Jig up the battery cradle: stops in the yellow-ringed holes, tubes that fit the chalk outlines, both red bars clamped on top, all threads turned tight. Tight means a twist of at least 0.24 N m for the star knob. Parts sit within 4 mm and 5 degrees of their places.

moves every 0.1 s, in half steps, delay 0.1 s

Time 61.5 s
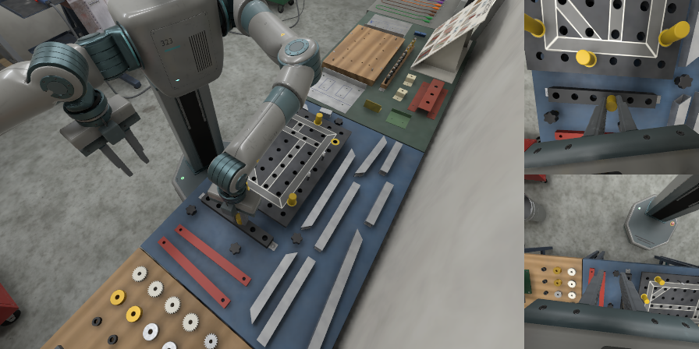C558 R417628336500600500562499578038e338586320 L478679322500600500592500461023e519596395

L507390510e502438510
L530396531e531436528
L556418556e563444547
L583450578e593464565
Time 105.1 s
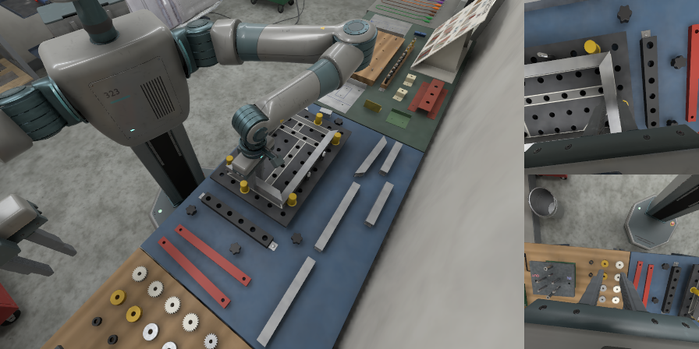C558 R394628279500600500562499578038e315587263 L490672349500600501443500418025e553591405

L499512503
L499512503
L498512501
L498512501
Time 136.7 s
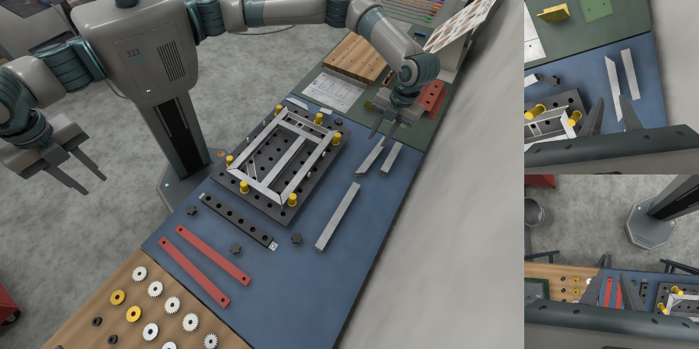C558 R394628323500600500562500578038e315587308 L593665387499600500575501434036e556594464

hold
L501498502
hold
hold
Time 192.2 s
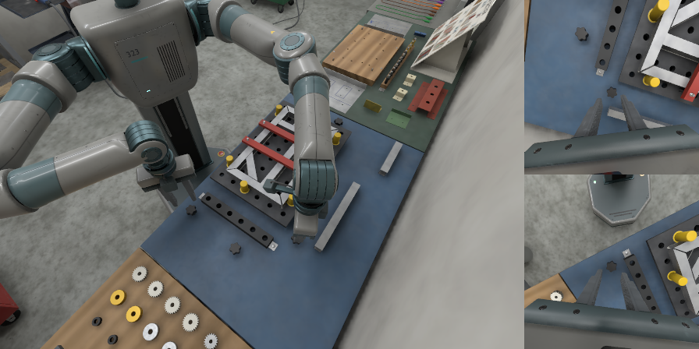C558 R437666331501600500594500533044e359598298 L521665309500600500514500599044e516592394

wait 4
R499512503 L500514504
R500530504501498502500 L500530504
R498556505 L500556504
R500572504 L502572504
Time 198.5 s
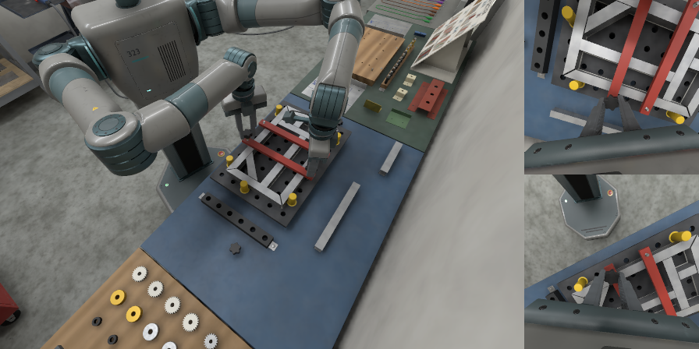C558 R482663393500600500594500534030e428593327 L533664357500600500513500599030e548582440

R496514502 L496512502
R496514502 L496514502
R498512501 L498512501
R498512501500500500500
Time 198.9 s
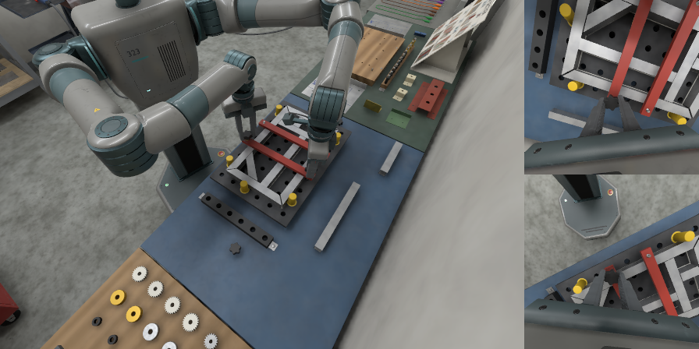C558 R481665393500600500594500534030e428594327 L533665357500600500513500599030e548583440

R498508501 L498508501
R498506501500518500500 L497506499501516502500
R498504501500548500500 L497506499501548502500
R498504501500576500500 L497504499500576500500
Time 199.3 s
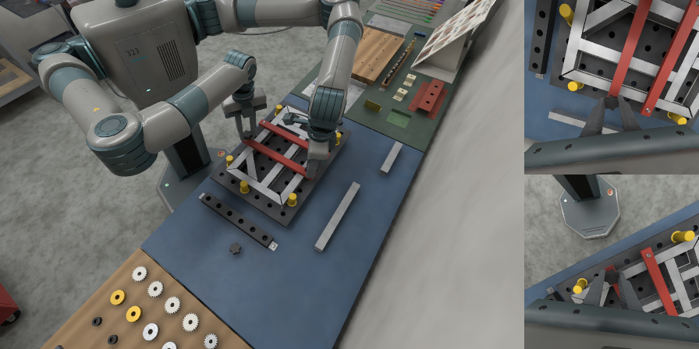C558 R481665393500600500595500532030e428594327 L533665357500600500515500599030e548584440

R498504501500592500500 L497504499500592500500
R498504501500598500500 L497504499500598500500
R498502501500598500500 L497504499500600500500
R498502501500600500500 L497502499500602500500
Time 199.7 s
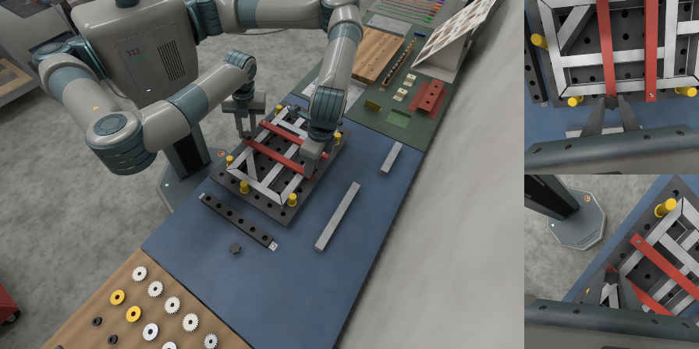C558 R481665393500600500599500485030e428593328 L533665357500600500558500581030e549586440

R498502501500600500500 L497502499500602500500
R498502501500600500500 L497502499500602500500
R498502501500600500500 L497502499500600500500
R498504501500600500500 L497504499500600500500
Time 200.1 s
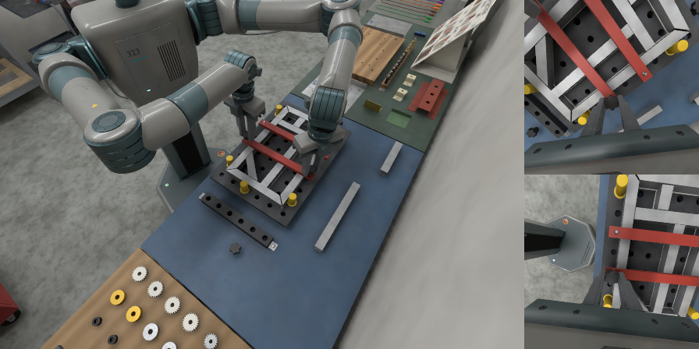C558 R481665393500600500575500434030e428591328 L533665357500600500594500535030e549589440

R498504501500600500500 L497504499500602500500
R498504501500600500500 L497502499500602500500
R498504501500600500500 L497502499500602500500
R498502501500600500500 L497504499500600500500
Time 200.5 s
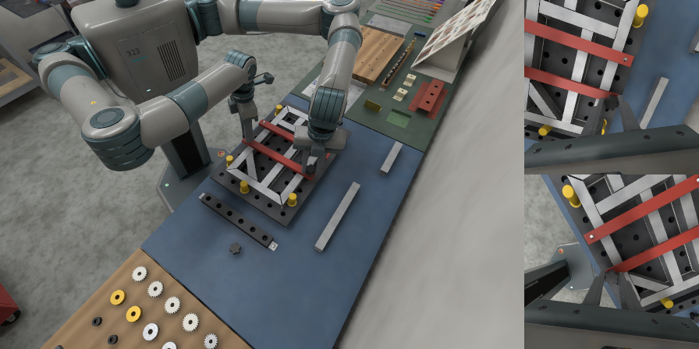C558 R481665393500600500527500404030e428590328 L533665357500600500598500478030e550592440

R498502501500600500500 L497504499500600500500
R498504501500600500500 L497504499500602500500
R498504501500600500500 L497502499500602500500
R498504501500600500500 L497502499500602500500
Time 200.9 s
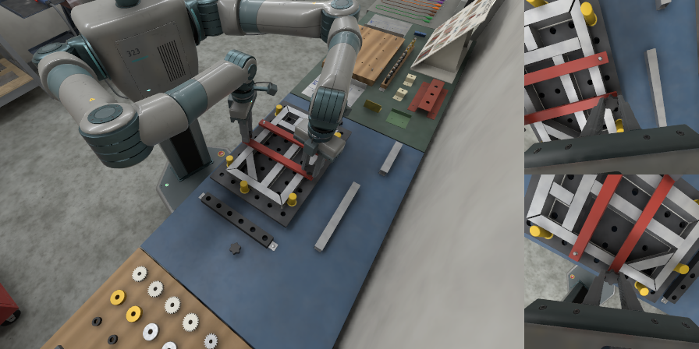C558 R481665393500600500470500404030e428588328 L533665357500600500570500428030e550594440

R498504501500600500500 L497504499500600500500
R498502501500600500500 L497504499500600500500
R498504501500600500500 L497504499500600500500
R498504501500600500500 L497504499500602500500
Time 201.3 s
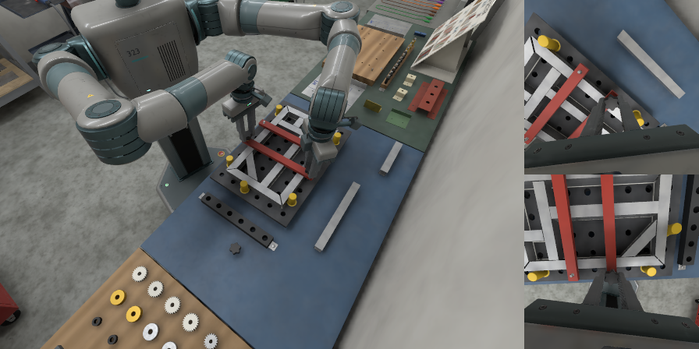C558 R481665393500600500423500436030e428586329 L532665357500600500519500402030e550596440

R498504501500600500500 L496502500500602500500
R498504501500590500500 L496504500500602500500
R498502501500562500500 L497504499500602500500
L497504499500602500500
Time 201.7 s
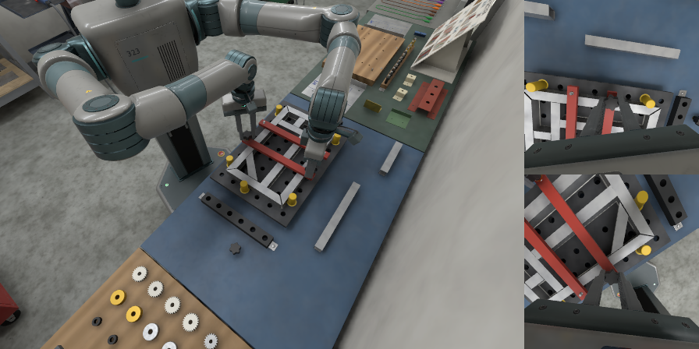C558 R481665393500600500401500487030e428583329 L532665357500600500462500408030e550598440

R498504501 L498504501500602500500
L498502501498600501500
L498504501498598501500
L498504501500574500500
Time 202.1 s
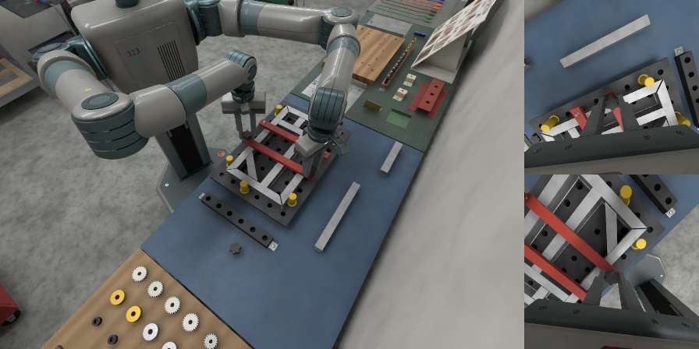C558 R481665393500600500400500501030e428583330 L533665357500600500417500444030e550599440

L497504499500544500500
hold
hold
hold
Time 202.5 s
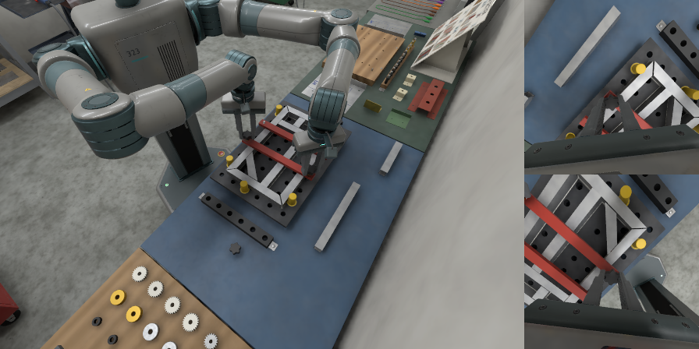C558 R481665393500600500400500501030e428583330 L533665357500600500404500473030e550600440

hold
R498498501 L498498501
hold
hold
hold
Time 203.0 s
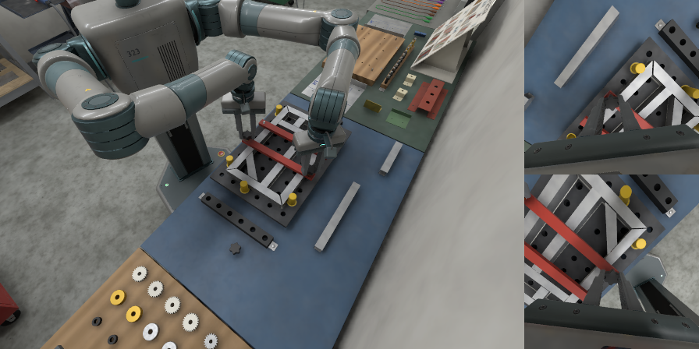C558 R481665393500600500400500501030e428583330 L533665357500600500403500474030e551600440

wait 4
R498498501500500500512 L498498501500500500512
hold
hold
hold
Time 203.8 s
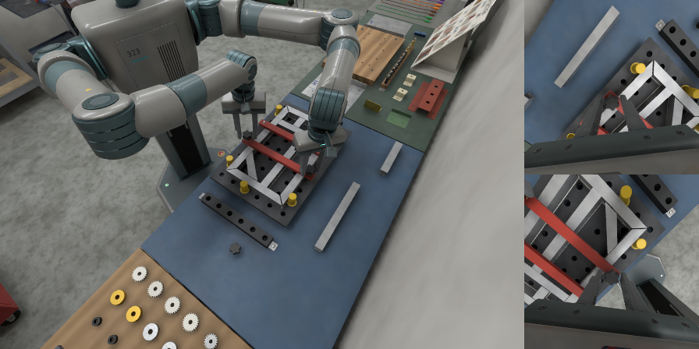C558 R482665393500600500400500501042e428583330 L533665357500600500403500474042e551600440

R496498500500496500500 L496498500500496500500
R496502500500460500500 L496500500500460500500
R496504502500416500500 L496502500500416500500
R496504502500382500500 L496502500500382500500
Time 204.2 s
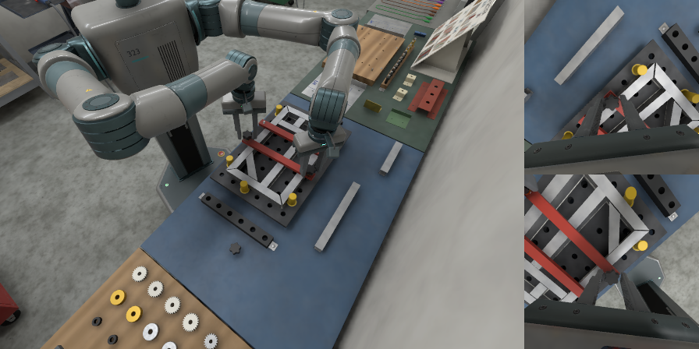C558 R481666393500600500401499489042e428583330 L533666357500600500407500463042e551600440

R498502501500368500500 L496500502499368498500e499500498
R498500501500364500500 L496500502499364498500
R498500501502362499500 L496498502500362500500e498494496
R498498501502362499500 L498498501500362500500
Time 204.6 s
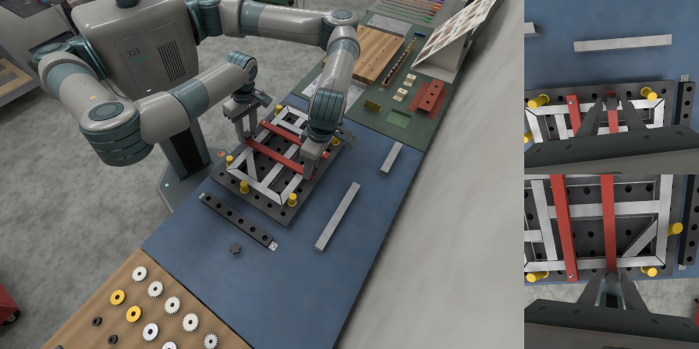C558 R481666393499600500435499424042e428587329 L532666357500600500458500409042e551601440

R496498500500362500500 L498498501500362500500
R496498500500362500500 L498498501500362500500e498494496
R496498502500362500500 L496498502500362500500
R498498501500362500500 L498496501500362500500
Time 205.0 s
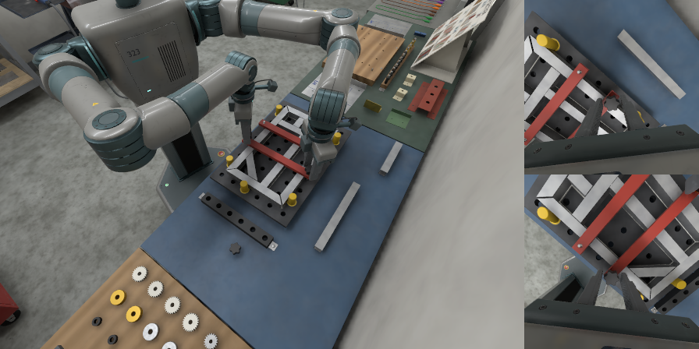C558 R481666393499600500510500400042e428591328 L533666357500600500536500407042e551600441

R498498501502362499500 L496498500502362499500
R498500501502360499500 L497498499502360499500
R497498499500360500500e498512496 L496498500500360500500e498496494
R496498500500362500500 L498498501500362500500
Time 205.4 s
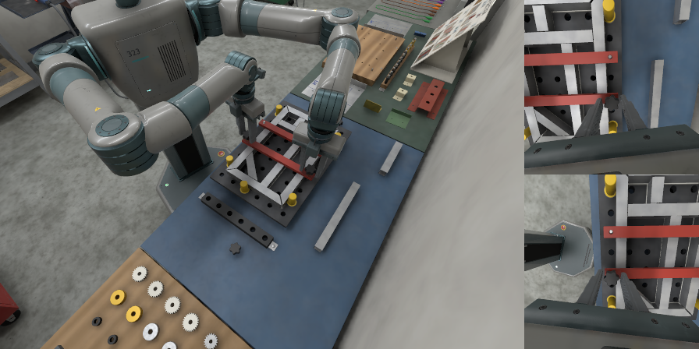C558 R481666393500600500579500438042e428594328 L533666357500600500592500461042e551599440

R496498502500362500500 L496498502500362500500
R496498502500362500500 L496498502500362500500e498496494
R498498501500362500500 L496498502500362500500
R497498499500362500500 L498496501500362500500
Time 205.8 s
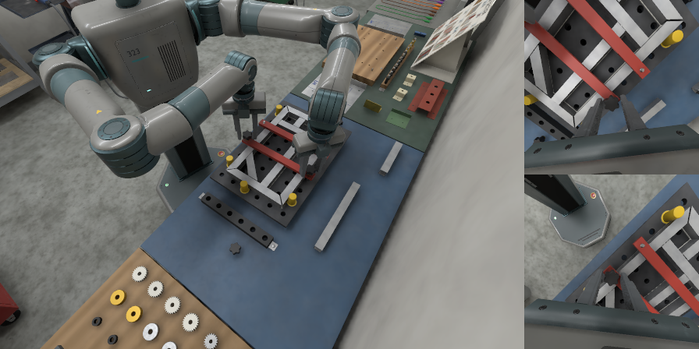C558 R481666393500600500599500514042e428595328 L533666357500600500592500540042e551598440

R497498499500362500500 L498496501500362500500e498494494
R498498501500362500500 L498496501500360500500
R498498501500360500500 L496498500500360500500
R496500502500360500500 L496498502500362500500
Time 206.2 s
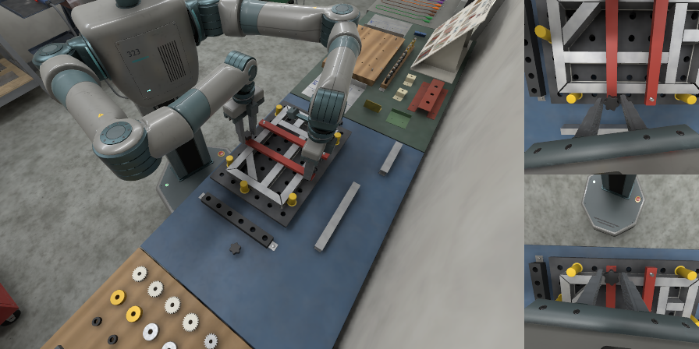C558 R481666393500600500559500581042e428597327 L533666357500600500535500594042e550597440

R496500502500362500500 L496498502500362500500e498496496
R496500502500362500500 L498498501500362500500
R498498501500366500500 L498498501500366500500
R497498499500402500500 L497498499500402500500
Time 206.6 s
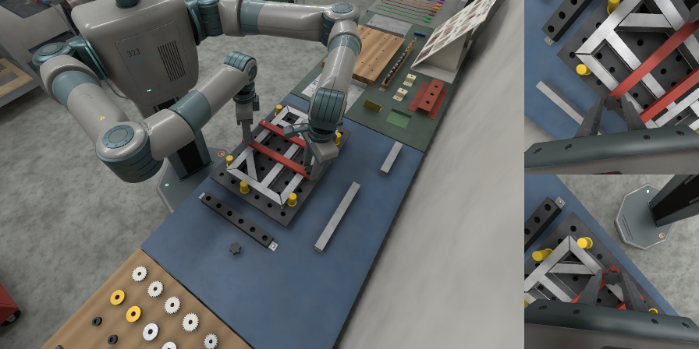C558 R481666393500600500482500598042e429600327 L533666357500600500457500590042e550596440

R497498499500446500500 L497498499500446500500
hold
R496498502499494498500
L496498502
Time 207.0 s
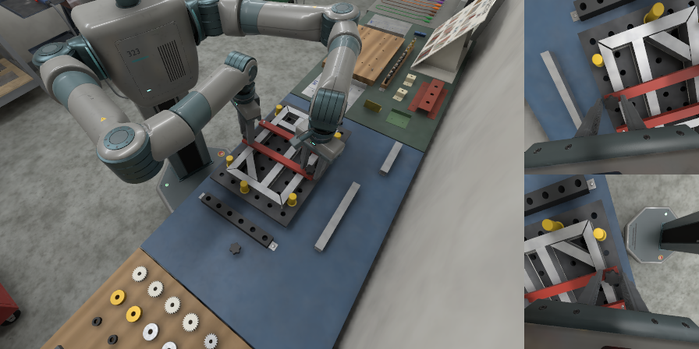C558 R481666393500600500451500587042e429600327 L533666357500600500430500571042e550596440

R498498501500500500476 L496498502500500500476
hold
hold
hold
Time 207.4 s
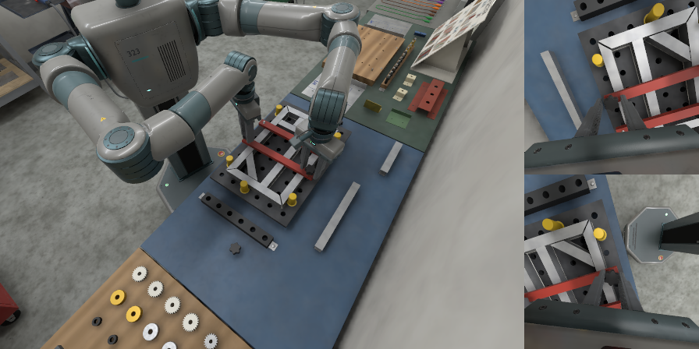C558 R481666393500600500451500587030e429600327 L532666357499600500429499571042e550596440

hold
hold
hold
hold
R498498501500504500500 L498498501499504498500
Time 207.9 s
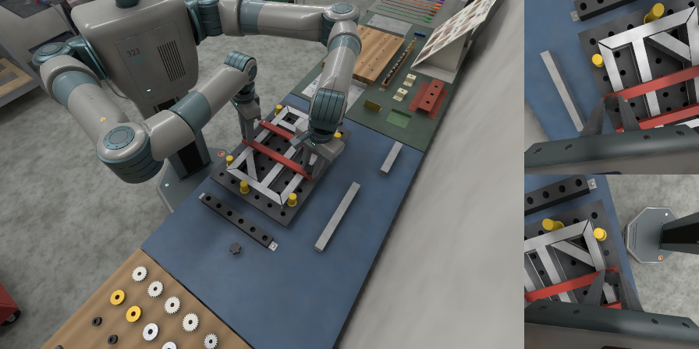C558 R481666393500600500451500587030e429600327 L532666357499600500430499571030e550596440

R498498501500540500500 L498498501499540498500e498500496
R498498501500584500500e497490497 L498498501499584498500
R498498501500618500500 L498498501499616498500
R498498501500632500500 L498498501500632500500
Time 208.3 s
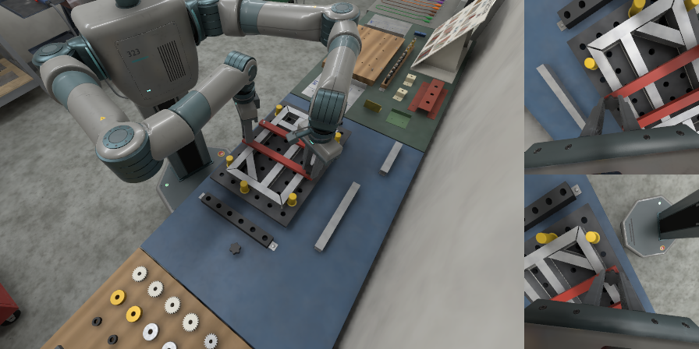C558 R481666393500600500477500597030e429600327 L532666357500600500452500588030e550596440

R498498501500636500500 L498498501500636500500e499506498
R498498501500638500500 L498498501498638501500
R498498501499640498500 L498498501498638501500
R498498501499640498500 L498498501498638501500e500504500
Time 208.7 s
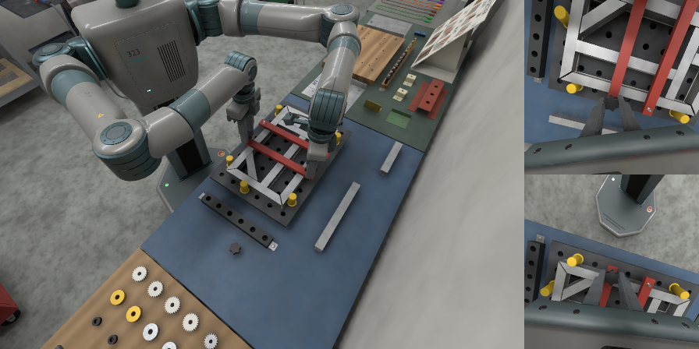C558 R481666393500600500553500585030e428598327 L533666357500600501528499596030e550597440

R498498501500638500500 L498498501498638501500
R498498501500638500500 L498498501498638501500
R498498501500638500500 L496498502498640501500
R498498501500640500500 L496498502498640501500e500506500
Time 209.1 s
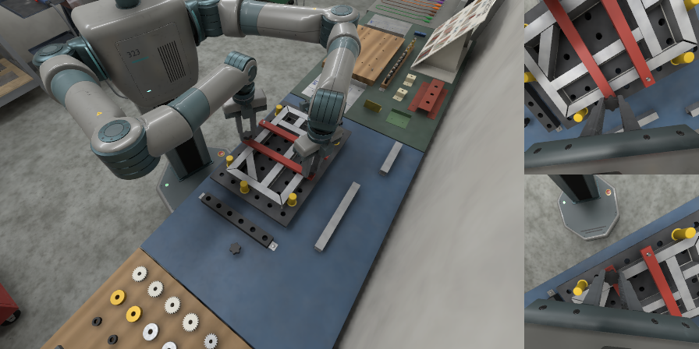C558 R481666393500600500598500521030e428596327 L533666357500600500589500546030e550598440

R498498501500640500500 L496498500499640503500
R498498501500640500500 L496498500501638502500
R498498501500638500500e497482499 L496498502501638502500
R498498501500638500500 L496498502501638502500
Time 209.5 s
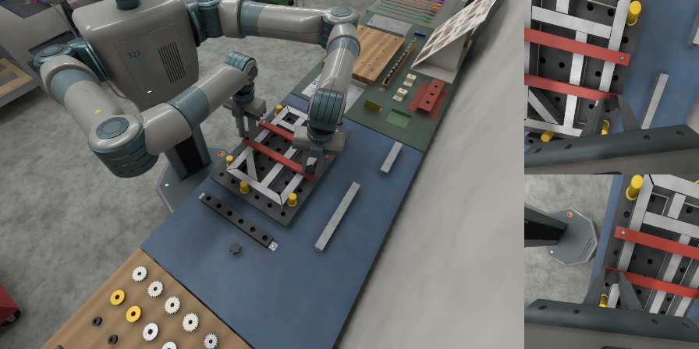C558 R481666393500600500582500443030e428595327 L533666357501600500595500468030e550599440

R498498501500638500500 L496498502501638502500
R498498501500640500500 L496498502501638502500e498504496
R498498501500640500500 L496498502501638502500
R498498501500640500500 L496498502501640502500
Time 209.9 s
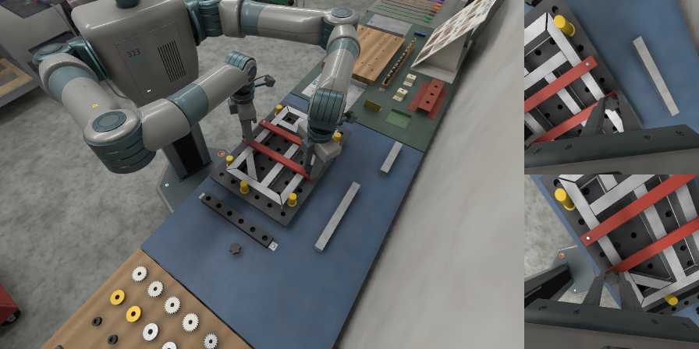C558 R481666393500600500516500401030e428591328 L533666357500600500543500410030e551600441

R498498501500638500500 L496498502500640500500
R498498501500638500500 L496498502500640500500e498502496
R498498501500638500500 L496498502502638499500
R498498501500640500500 L496498502502638499500
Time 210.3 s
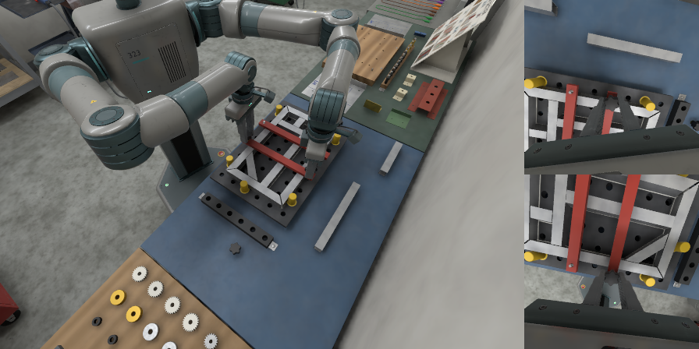C558 R481666393500600500440500420030e428589328 L533666357500600499464500407030e551601441

R498498501500640500500 L496498502500638500500
R498498501500634500500 L496498502500634500500e500504494
R498498501500598500500 L496498502502598499500
R498498501500554500500 L496498502500556500500
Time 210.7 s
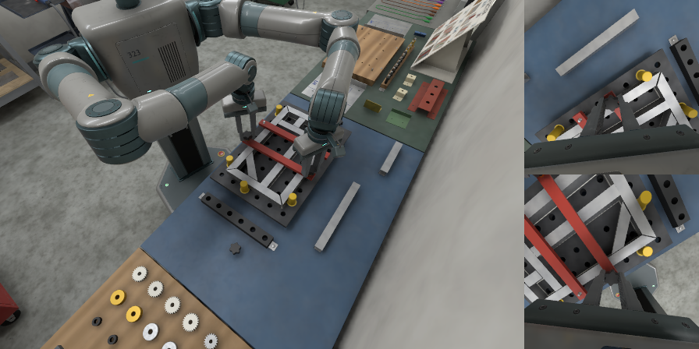C558 R481666393500600500401500486030e428585329 L533666357500600500409500459030e551601441

R498498501500522500500
hold
hold
hold
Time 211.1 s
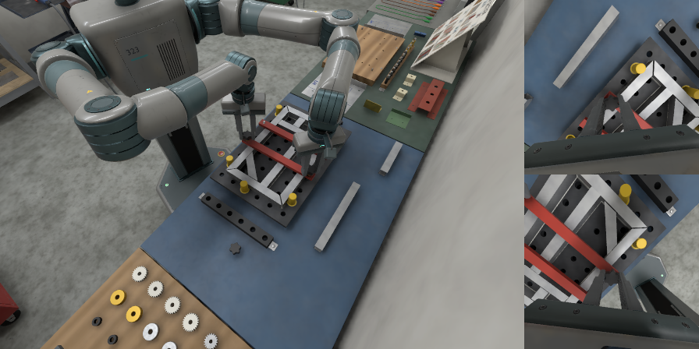C558 R481666393500600500400500502030e428584329 L533666357500600500403500474030e551601441

R498498501500498500512 L496498502502498499512
hold
hold
R496500500500500500500 L497496499500500500500
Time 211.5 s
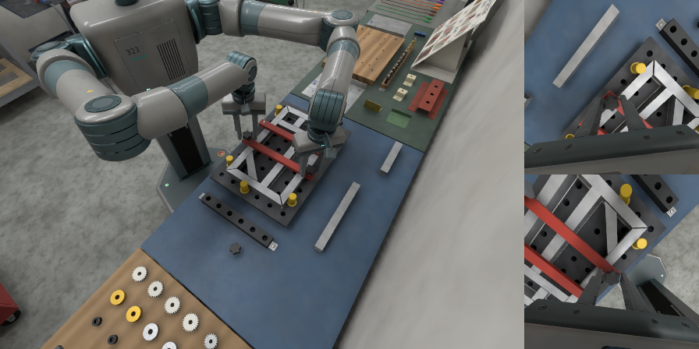C558 R482666393500600500400500501042e428584329 L532667357500600500404500474042e551601440

R496500500500480500500 L497498499500480500500
R496498500500438500500 L497498499500438500500
R498498501500398500500 L498498501500398500500
R498498501500374500500 L498498501499374498500e499500498
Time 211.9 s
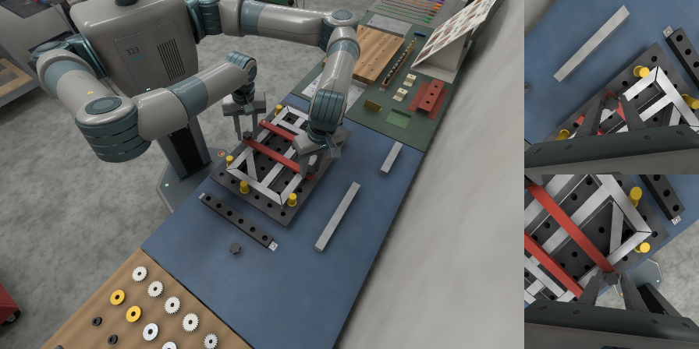C558 R481666393500600500402500482042e428584329 L532667357500600500411500455042e551601440

R498498501500366500500 L498496501499366498500
R496498502500362500500 L496496502499362498500
R496498502500362500500 L496496502500362500500e498498496
R496498500500362500500 L496498502500362500500
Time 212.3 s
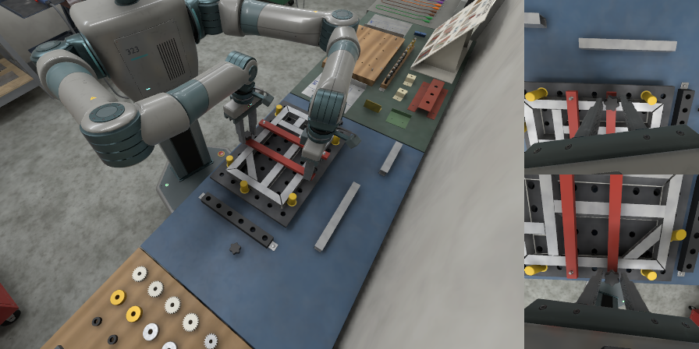C558 R481666393500600500443500418042e428587329 L532666357500600500467500405042e551601440

R497498499500362500500 L498498501500362500500
R498498501502360499500 L498498501500360500500e498496496
R498498501500360500500 L498498501500360500500
R496498502500362500500 L498498501500362500500
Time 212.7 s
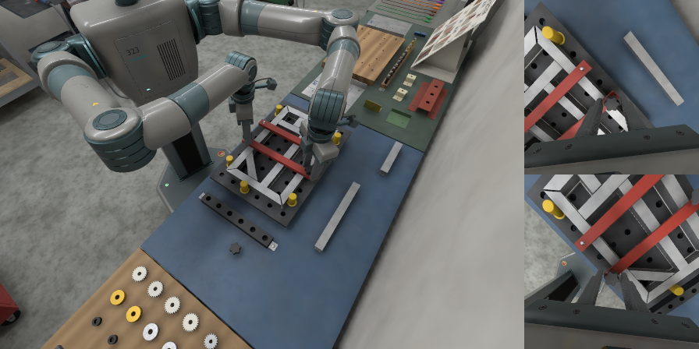C558 R481666393500600500519500402042e428591328 L533666357500600500546500411042e551600441

R496498502500362500500 L496498502500362500500
R498498501500362500500 L496498502500362500500e498498496
R497500499500362500500 L496498500500362500500
R497500499500362500500 L497498499500362500500
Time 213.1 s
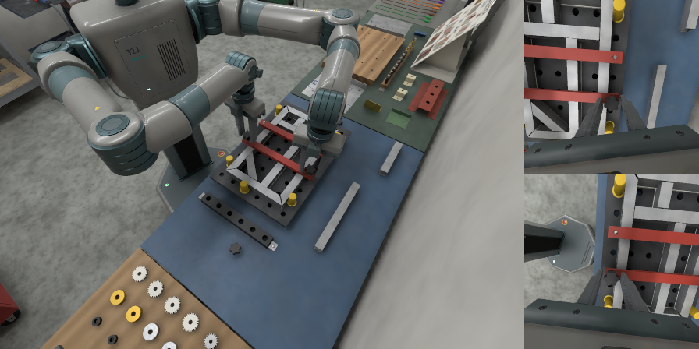C558 R481666393500600500584500446042e428593328 L533667357500600500596500471042e551600441

R496500500500362500500 L497496499501362502500e498496494
R498498501500362500500 L498496501501360502500
R498498501500362500500 L496496502500360500500
R498498501500360500500 L496498502500362500500
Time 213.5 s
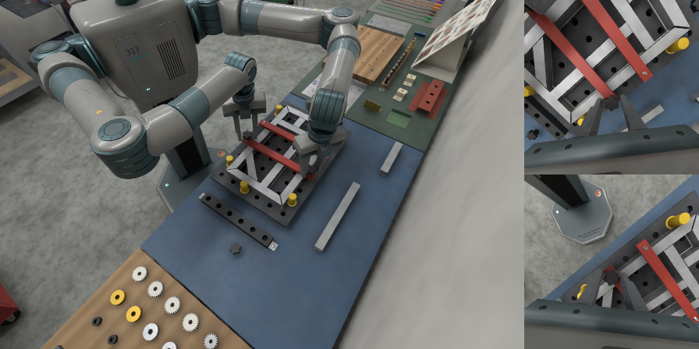C558 R481667393500600500597500523042e428595327 L533666357500600500587500549042e551599440

R496498502500360500500 L496498502500362500500e498496496
R496498500500362500500 L497498499500362500500
R496498500500362500500e500504500 L497496499500362500500
R498498501500362500500 L498498501500362500500
